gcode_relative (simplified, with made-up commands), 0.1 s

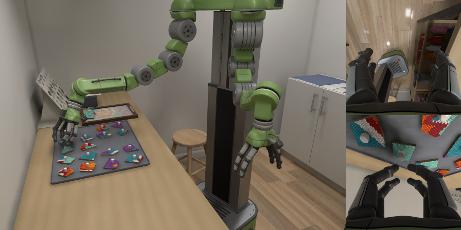R 753 -258 64, 54 15 -83, -27 96 0, 17, tips 18 -16 146, 18 17 146, -18 16 146, -18 -17 147. L 336 465 97, 0 0 -100, 93 -36 0, 126, tips 18 74 147, 18 -74 147, -18 -74 147, -18 74 147. Base. Camera 1063 881 601, -60 -71 -37, -76 65 -1

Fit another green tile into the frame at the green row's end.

T1 G91 G1 X-0.5 Y-0.8 Z-6.1
